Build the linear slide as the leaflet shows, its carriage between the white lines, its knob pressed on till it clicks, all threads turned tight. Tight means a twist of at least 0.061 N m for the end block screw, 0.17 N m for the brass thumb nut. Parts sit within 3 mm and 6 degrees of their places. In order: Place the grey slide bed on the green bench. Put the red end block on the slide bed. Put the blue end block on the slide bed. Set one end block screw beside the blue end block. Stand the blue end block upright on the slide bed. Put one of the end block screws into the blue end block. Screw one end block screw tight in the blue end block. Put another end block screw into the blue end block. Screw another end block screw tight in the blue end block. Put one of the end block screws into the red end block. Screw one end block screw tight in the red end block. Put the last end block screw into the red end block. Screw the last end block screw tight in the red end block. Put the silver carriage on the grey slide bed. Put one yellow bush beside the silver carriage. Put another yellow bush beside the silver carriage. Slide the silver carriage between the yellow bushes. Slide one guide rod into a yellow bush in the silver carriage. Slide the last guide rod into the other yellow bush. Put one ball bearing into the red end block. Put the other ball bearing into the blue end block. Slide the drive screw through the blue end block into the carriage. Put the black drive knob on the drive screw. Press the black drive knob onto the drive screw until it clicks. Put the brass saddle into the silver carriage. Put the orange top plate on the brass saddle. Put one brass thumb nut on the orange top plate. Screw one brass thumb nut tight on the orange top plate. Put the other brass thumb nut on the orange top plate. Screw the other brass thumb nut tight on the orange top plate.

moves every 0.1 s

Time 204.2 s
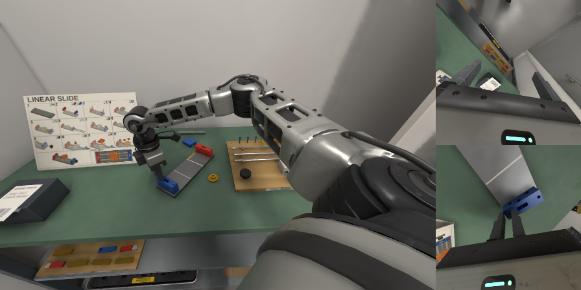C536 R449597338500600500571500429015e520528340 L389538253500600500427500431110e399491182 E457536

R500500500500443500500e500499500
R500500500500443500500
R500500500500443501500
R500500500500442501500
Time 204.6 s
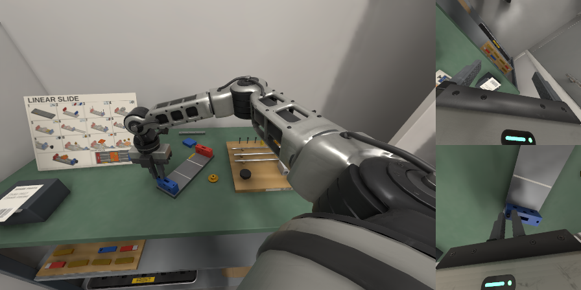C536 R449598338500600500600500508015e520529341 L389539253500600500427500431110e399491182 E457536

R500500500500442500500
R500500500500443500500
R500500500500443500500
R501500500500443500500
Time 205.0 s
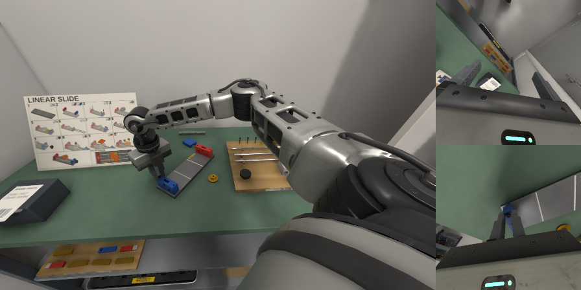C536 R449598338500600500558500581015e520530341 L389539253500600500427500431110e399491182 E457536

R500500500500443500500e501499500
R500500500500442501500
R499500500500442501500
R500500500500443500500
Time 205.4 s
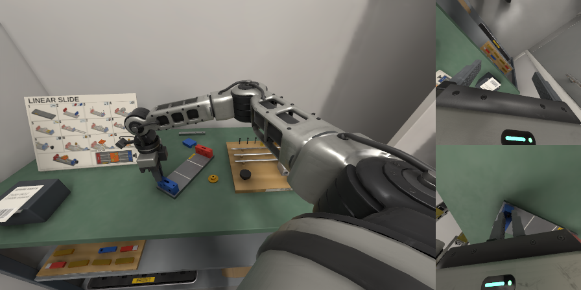C536 R449599338500600500475500597015e520531341 L389539253500600500427500431110e399491182 E457536

R500499500500443500500
R500500500500442500500
R500501500500442500500e501500500
R500500500500443500500
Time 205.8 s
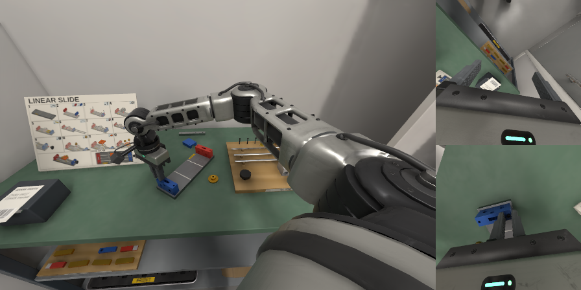C536 R449599338500600500410500544015e520532341 L389539253500600500427500432110e399491182 E457536

R500500500500443500500
R500500500500443500500
R500500500500443500500
R500500500500455500485
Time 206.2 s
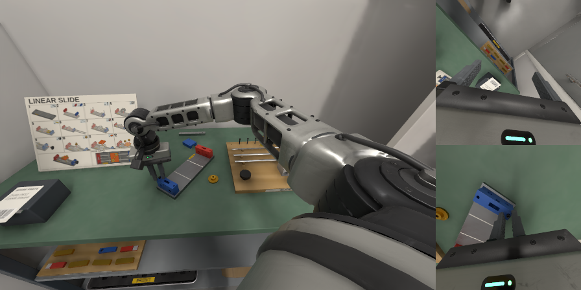C536 R449599338500600500407500462015e520533341 L389540253500600500427500431110e399491182 E457536

R500500500500478500500
hold
hold
R500500500500513500500
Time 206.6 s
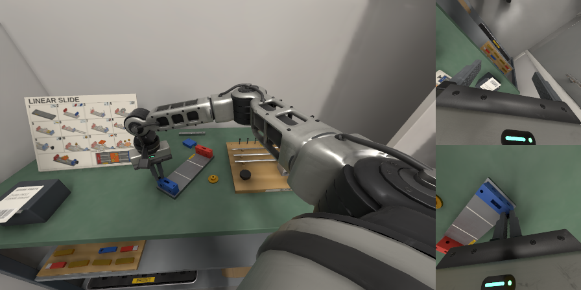C536 R449599338500600500411500454007e520533341 L389540253500600500427500431110e399491182 E457536

R500500500500536500500e500496500 Le501500500
R500500500500552500500
R500500500500557500500
R500500500500558500500
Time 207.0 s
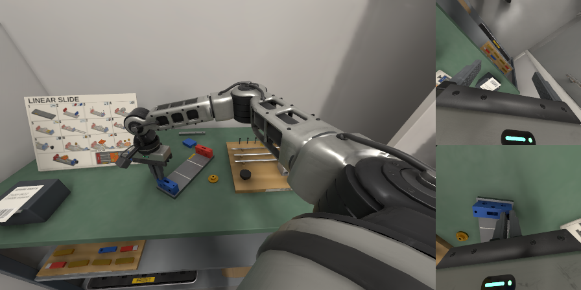C536 R449599338500600500404500529007e520532341 L389539253500600500427500431110e399491182 E457536

R500500500500557500500
R500500500500557500500
R500500500500558500500e500496500 Le500501500
R500500500500558500500
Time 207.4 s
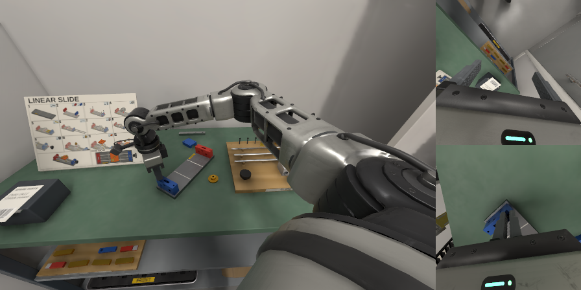C536 R449598338500600500460500592007e520531341 L389539253500600500427500431110e399491182 E457536

R501500500500557500500
R501500500500557500500
R501500500499557499500
R501500500499558499500
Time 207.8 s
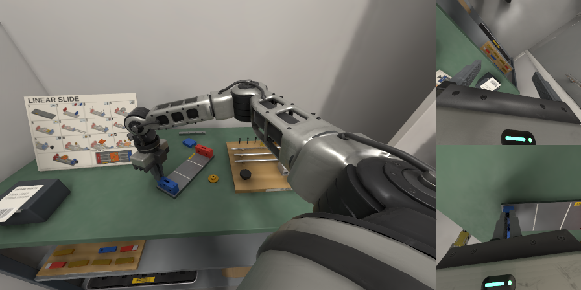C536 R449598338500600499544501590007e520531341 L389539253500600500427500431110e399491182 E457536

R501500500500558500500e500496500
R500500500500557500500
R500500499500557499500
R500500499500558499500
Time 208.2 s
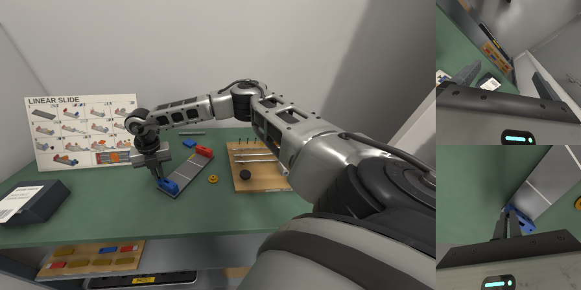C536 R449599338500600500597500524007e520531341 L389539253500600500427500431110e399491182 E457536

R500500499500558499500
R500500499500557500500e498494499
R500500500500557500500
R500500500499558500500
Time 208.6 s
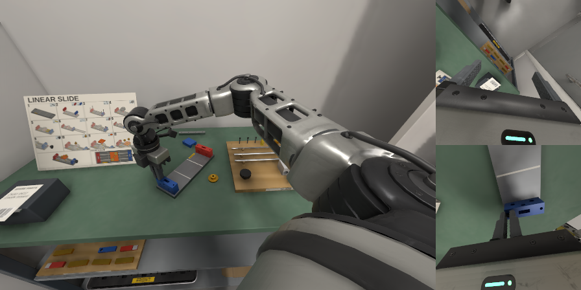C536 R449598338500600500582500442007e520528340 L389538253500600500427500431110e399491182 E457536

R501500501499558500500
R501500500500545500500
R501500500500522499500
hold
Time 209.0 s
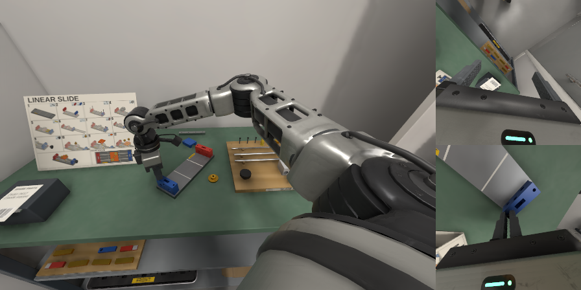C536 R449598338500600500542500409007e520528340 L389539253500600500427500431110e399491182 E457536

hold
R500500500500500500510
R500500500500500500508
hold
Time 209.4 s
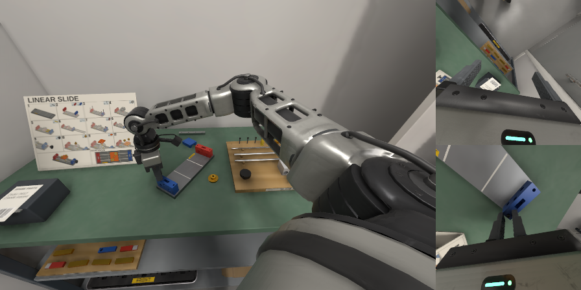C536 R449598338500600500542500409015e520528340 L389539253500600500427500431110e399491182 E457536

hold
R500499500500496500500
R500499500500475500500
R500500500500454500500
